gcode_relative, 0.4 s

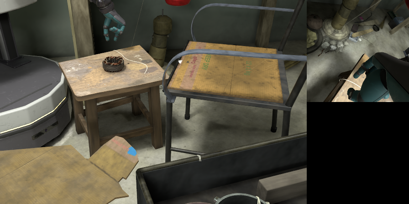R 390 372 423, -9 -26 -96, 34 90 -27, 6, tips 18 27 122, 21 67 123, 5 29 75, -8 26 70, -17 29 63. Camera 1339 -636 939, -50 69 -53, 81 58 -1

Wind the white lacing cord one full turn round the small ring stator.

G91 G1 X-10.8 Y15.9 Z-31.5 A-2.3 B-8.5 C-4.5 S5.1
